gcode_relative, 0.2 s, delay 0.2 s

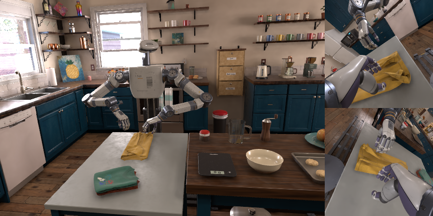R 348 -150 888, -3 -8 -100, 35 93 -9, 42, tips 15 18 124, 21 75 125, 4 76 125, -13 76 121, -28 77 110. L 350 50 855, 5 -27 -96, -17 95 -28, 40, tips 15 -19 125, 21 -74 126, 4 -74 126, -12 -75 121, -27 -77 109. Base. Camera 1918 366 1481, -96 -12 -27, -12 99 -4

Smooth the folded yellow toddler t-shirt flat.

T1 G91 G1 X0.0 Y0.0 Z0.0 A0.0 B0.0 C0.0 S41.4
T2 G91 G1 X-8.7 Y2.7 Z0.3 A3.4 B-0.1 C-5.4 S37.6
T2 M100 (ring) 0.0 1.2 0.0
T2 M100 (little) -0.2 1.2 0.0
